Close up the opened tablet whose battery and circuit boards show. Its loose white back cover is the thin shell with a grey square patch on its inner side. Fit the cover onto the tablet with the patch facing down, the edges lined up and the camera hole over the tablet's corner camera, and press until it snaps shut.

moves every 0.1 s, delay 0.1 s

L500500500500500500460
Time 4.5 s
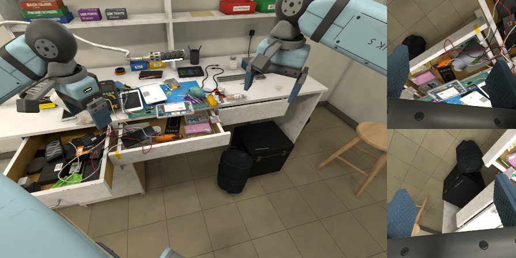C544 R545564346500600500414500551094e616543279 L433578338500600500414500551094e347575308

L503512511504502498460e498501495
L507532529510505495460e497509488
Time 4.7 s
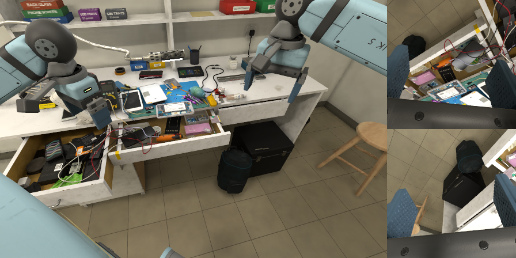C544 R545564346500600500414500551094e615543279 L433579339500600501414500551092e347575308

L509543540513506493460e498516485
L510545544515507492460
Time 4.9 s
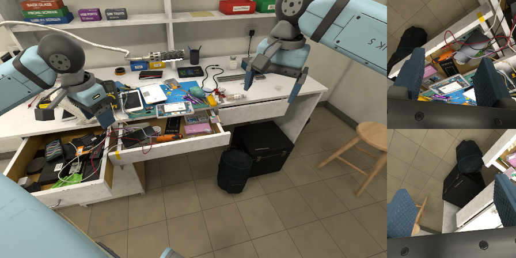C544 R545564346500600500414500551094e615542279 L435587346505599509416499555054e347576306

L510541546514507493500
L511535548512508494500
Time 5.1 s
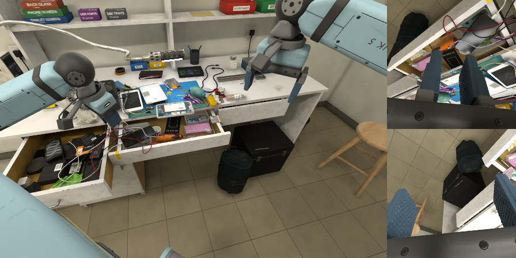C544 R545564346500600500414500551094e616543279 L437597356511597519419498559020e347580303

L510525544508507497500
L508516534502506500500
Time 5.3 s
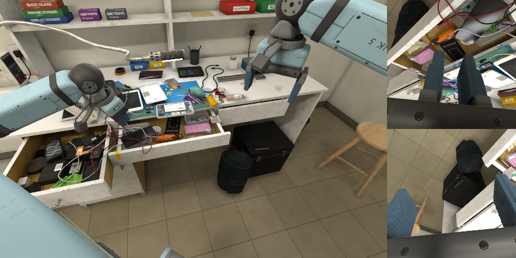C544 R545564346500600500414500551094e616542279 L439604366516595526423496563020e347581304

L506510528499506502500
L506508527498506503500
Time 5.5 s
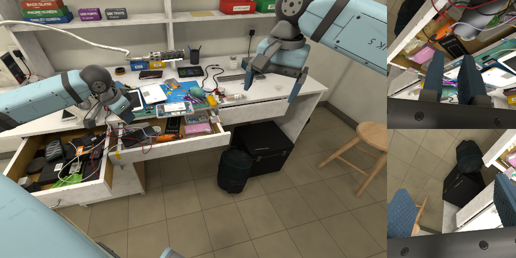C544 R545564346500600500414500551094e616543279 L441607373516595525426495567020e348576309

L505506527498505503500e510488523
L504505527498504502500e517520516
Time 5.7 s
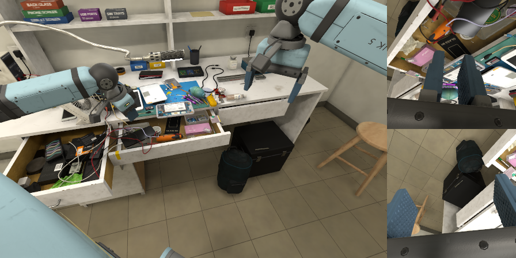C544 R545564346500600500414500551094e615543279 L442609379514596523429494570020e349569315

L505505527497504502500e520532514
L505505527497505502500e522528515
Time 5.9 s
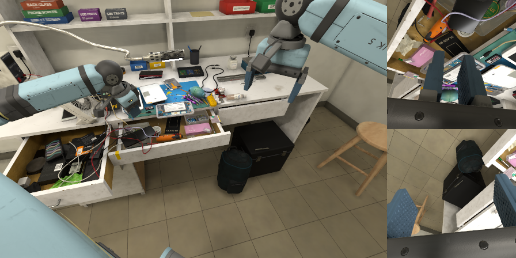C544 R545564346500600500414500551094e615542279 L443610385514597520431495572020e353573319

L506504530497506503500e525524518
L509506541496507504500
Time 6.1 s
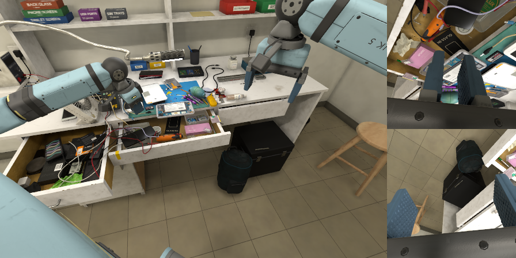C544 R545564346500600500414500551094e616542279 L444611391513598517434495575020e358579322

L511508552495509505500
L512509557495510506500
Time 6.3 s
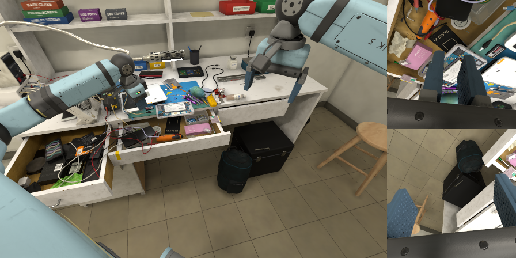C543 R545564346500600500414500551094e616543279 L446612402511599513439496579020e365585328

L512509557495510506500
L511510556495511506500
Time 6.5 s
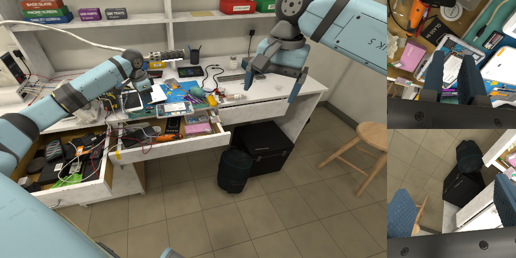C544 R545564346500600500414500551094e616542279 L448615414507599507446498584020e377589336

L509512553495510506500
L505518546497506504500
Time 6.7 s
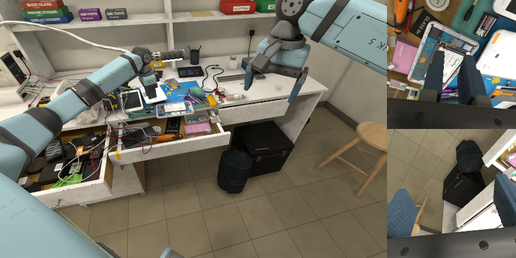C544 R545564346500600500414500551094e615543279 L450617426503600502453500588020e388590344

L502524538499503502500
L498531530
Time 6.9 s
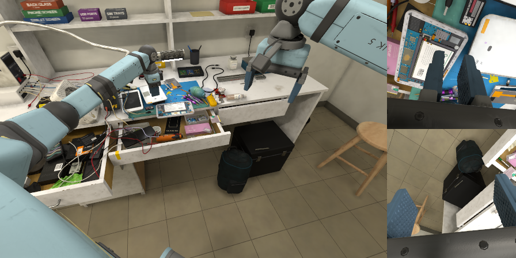C544 R545564346500600500414500551094e615542279 L451621436501600499457501590020e399589350

L496531523
L496520512501500501500
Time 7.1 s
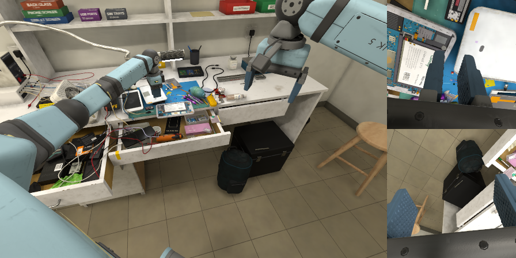C544 R545564346500600500414500551094e615543279 L451628442500600499458501591020e406589352

hold
L498501500
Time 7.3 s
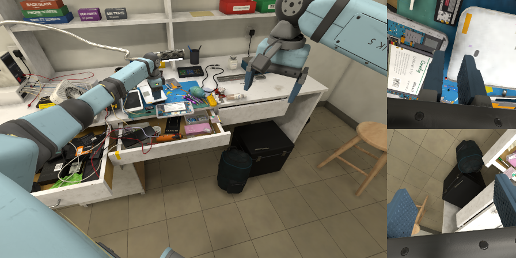C544 R545564346500600500414500551094e615542278 L451631444500600499458501591020e409589353

hold
L499503500
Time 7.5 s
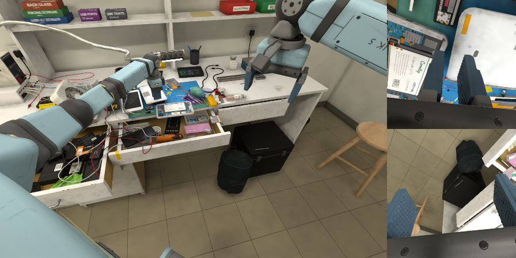C544 R545564346500600500414500551094e616543279 L450631444500600499458500591020e409589353

L499509500
L500514500
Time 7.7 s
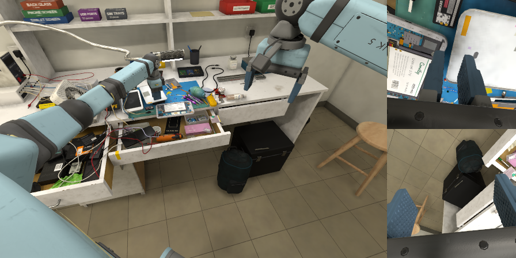C544 R545564346500600500414500551094e615543279 L450632444500600499458500591020e408590353

L500514500
L500511500
